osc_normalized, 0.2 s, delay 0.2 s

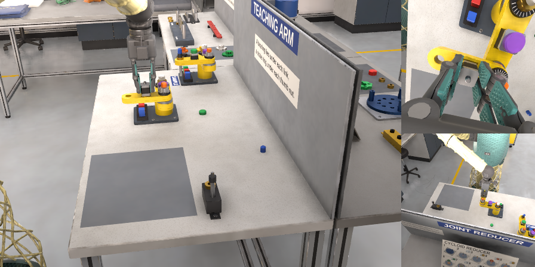R 669 62 166, 0 -1 -100, 100 2 0, 27. Base. Camera 699 -1199 652, 9 88 -47, 99 -12 -2

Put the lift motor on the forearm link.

[0.000, 0.001, -0.028, 0.000, 0.000, 0.000, 0.68, 0.000, 0.000, 0.000]
